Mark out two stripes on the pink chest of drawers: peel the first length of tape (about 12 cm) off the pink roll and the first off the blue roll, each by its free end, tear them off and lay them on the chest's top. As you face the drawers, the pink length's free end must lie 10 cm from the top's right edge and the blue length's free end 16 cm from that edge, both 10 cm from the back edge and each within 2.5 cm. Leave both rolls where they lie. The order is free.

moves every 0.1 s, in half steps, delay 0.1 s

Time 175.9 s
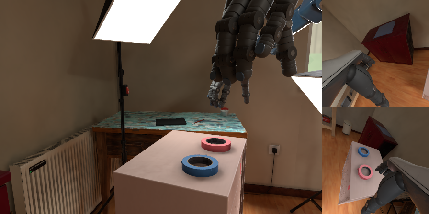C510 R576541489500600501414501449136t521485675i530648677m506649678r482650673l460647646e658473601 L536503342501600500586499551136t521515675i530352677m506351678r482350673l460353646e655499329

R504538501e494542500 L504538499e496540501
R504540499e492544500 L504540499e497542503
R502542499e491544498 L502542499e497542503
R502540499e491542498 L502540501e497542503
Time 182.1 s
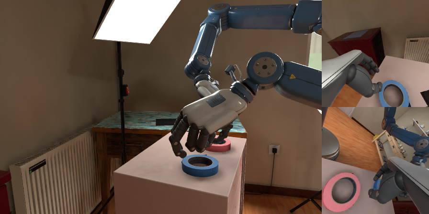C510 R543561443480596480562497421023t521536677i522597678m509562606r486557594l469556585e574439552 L518559407482592534593505536041t522465676i533403678m509403678r486443594l470445585e656531345

R475516464500466506500l501500500e447466390 L496522528506502505500m500499500e492490500
R481514472502472506500e460474405 L498518521e491490498
R488508479502480506500e471484427 L500510515503500503500e493488496
R495504491501490504500e483494457 L502502508e493492498
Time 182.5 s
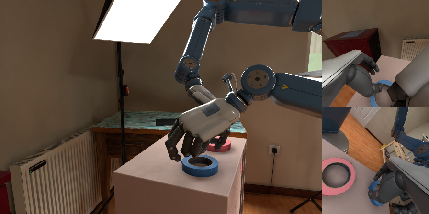C510 R538564436482595476577499437024t521535677i521598678m509562606r486557594l470556585e566432535 L517563413480591537593507535042t521465676i534402678m509402678r486443594l469445585e655529344

hold
hold
hold
hold
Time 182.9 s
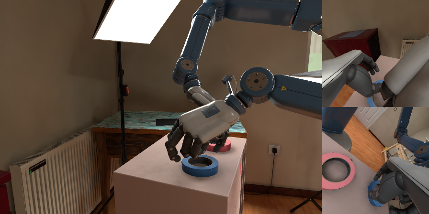C510 R537564436482595475579500439024t521535677i521598678m509562606r486557594l470556585e566431533 L517564414479591537593507535042t521465676i534402678m509402678r486443594l469445585e655529344

hold
R503496497
R506494498 L504496499
L506494498
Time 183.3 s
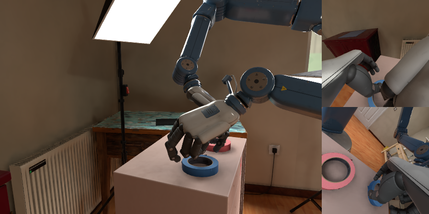C510 R537564435481595476579500439024t521535677i521598678m509562606r486557594l470556585e566431533 L517564414479591537593507535042t521465676i534402678m509402678r486443594l469445585e655529344

hold
hold
L502498499
hold
R502496499 L502496499
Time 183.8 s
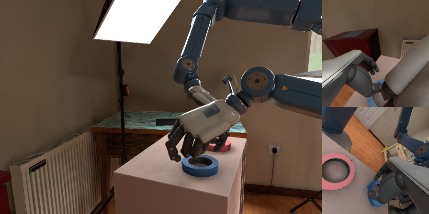C510 R537564436481595476579500439024t521535677i521598678m509562606r486557594l470556585e566431533 L517564413479591537593507535042t521465676i534402678m509402678r486443594l469445585e655529344

hold
Re498508494 Le494502502
R504496499
Re501514498 Le492510500
Re502516499 L502494499e490512501
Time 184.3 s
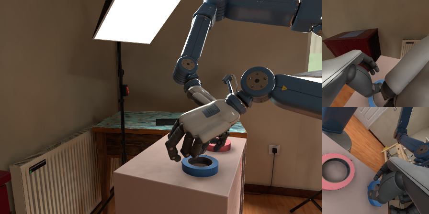C510 R537564435481595476579500439024t521535677i521598678m509562606r486557594l470556585e566431533 L517564413479591537593507535042t521465676i534402678m509402678r486443594l469445585e654530343

Re502520501 Le490518501
R502494499e504518501 Le490516501
Re504520501 Le487518500
Re504522501 Le487522500
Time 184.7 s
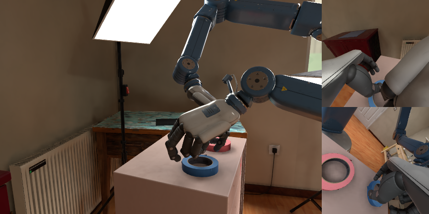C510 R537564435481595475579500439024t521535677i521598678m509562606r486557594l470556585e568434535 L517563413479591537593507535042t521465676i534402678m509402678r486443594l469445585e653535342

R502496499e506522500 Le485522500
Re506522500 L504496501e485524498
Re506524500 Le485524498
Re507526502 Le485524500
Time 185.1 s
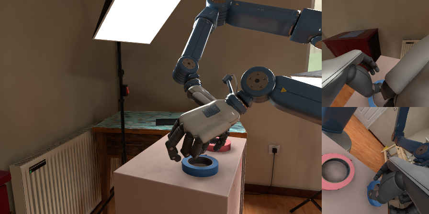C510 R537564435481595475579500439024t521535677i521598678m509562606r486557594l470556585e571438537 L517563414479591537593507535042t521465676i534402678m509402678r486443594l469445585e651540341

Re506526500 Le485522500
Re506526500 Le485524500
Re506528500 Le484524501
Re506528500 Le484524501
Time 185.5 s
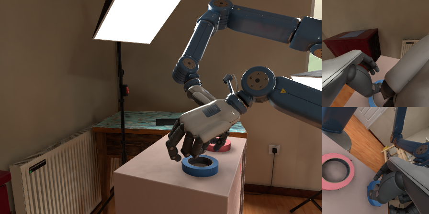C510 R537564436481595475579500439024t521535677i521598678m509562606r486557594l470556585e573442539 L517563413479590537593507535042t521465676i534402678m509402678r486443594l469445585e648545341

Re506528500 Le484524501
R502496499e506528500 Le484524501
Re506530500 Le484524501
Re506530500 Le484524503
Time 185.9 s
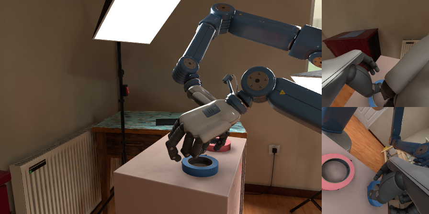C510 R537564435481595475579500439024t521535677i521598678m509562606r486557594l470556585e576447541 L517563413479590537593507535042t521465676i534402678m509402678r486443594l469445585e646550340

Re506530498 Le484522503
Re506528498 Le486520502
R502498499e505526496 Le486520502
Re503524495 Le488518503
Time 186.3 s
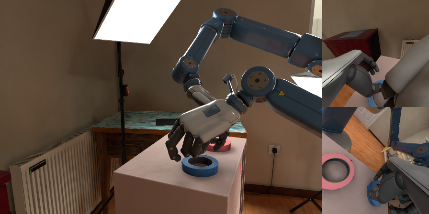C510 R537564436481595475579500439024t521535677i521598678m509562606r486557594l470556585e579451542 L517563413479591537593507535042t521465676i534402678m509402678r486443594l469445585e643555340

Re501522496 L502498499e490514503
Re499518496 Le492510502
R504500499e498516494 L504500499e494510502
Re498514494 Le494508502
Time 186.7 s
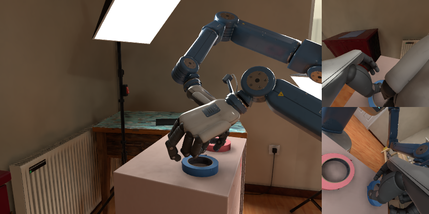C510 R537564436481595475579500439024t521535677i521598678m509562606r486557594l470556585e580454543 L517563413479591537593507535042t521465676i534402678m509402678r486443594l469445585e642558340

hold
hold
hold
hold
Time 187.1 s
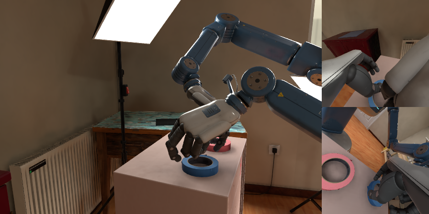C510 R537564435481595475579500439024t521535677i521598678m509562606r486557594l470556585e580455543 L517563413479591537593507535042t521465676i534402678m509402678r486443594l469445585e641558340

R502498499
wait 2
R503508503500498500500e491520498 L505510503e500496492
R502518506500496500500e486532502 L508522506500498500500t500499500i500502500m500502500e501490481
R502528506e483544507 L507532504t500496500i500505500m500505500e504496486
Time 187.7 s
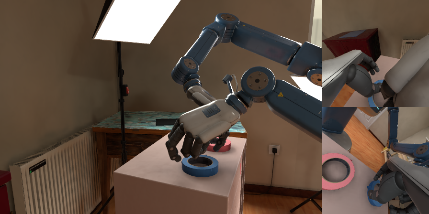C510 R537565436482595475580500440024t521535677i521598678m509562606r486557594l470556585e580458544 L517565414479591537593507535042t521465676i534402678m509402678r486443594l469445585e641557338

R502526501e482544509 L505530503i500505500e507508496
R504524499e485542506 L504530499t500496500i500505500m500505500e509516502
R504518499e488532503 L504524499t500497500i500504500m500505500e507514502
Re492520500 L504512499t500497500
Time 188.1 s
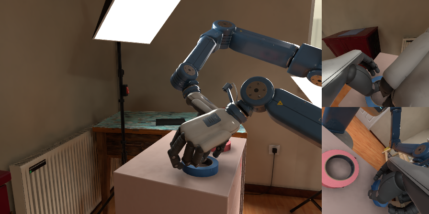C510 R537571436482595475580500440024t521535677i521598678m509562606r486557594l470556585e578465546 L518572414479591537593507536031t522461676i534408678m509408678r486443594l469445585e643559337

Lt500497500m500502500
R502498499 Lt500499500i499502500m500501500
R502498499 Lt500492498i499505498m500505498r500500497l501500498
Lt500498500i500503500m500503500r499500500l501500500
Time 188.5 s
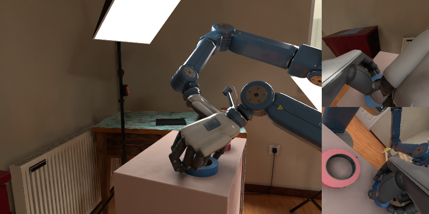C510 R537572436482595475580500440024t521535677i521598678m509562606r486557594l470556585e577465546 L518573414479591537593507536025t522458676i534411678m509411678r486443594l469445585e643559337

Lt500497500i500504500m500504500r500500501
Lm500503501l500500501
Lt500498500i500504500m500504500
Lt500497500i500499500m500499500
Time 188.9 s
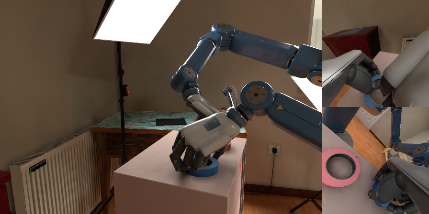C510 R537572436482595475580500440024t521535677i521598678m509562606r486557594l470556585e577465546 L518573414479591537593507536017t522454676i533416678m509416678r486443594l470445585e643559337

hold
Lt500497499i500502499m500502499r500500499
Lt501486496i499509498m500509497r500500496l501499497
Lt502475491i498515495m499515494l501499496
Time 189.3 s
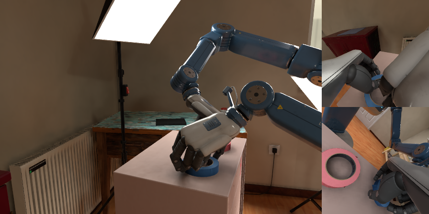C510 R537572436482595475580500440024t521535677i521598678m509562606r486557594l470556585e578465546 L518573414479591537593507536013t522451676i534417678m509417677r486443593l470444584e643559337

Lt503471489i497515495m499515494r500500496
Lt503471489r500500496l501499496
Li497514495r500500496
Lr500500496l500499497
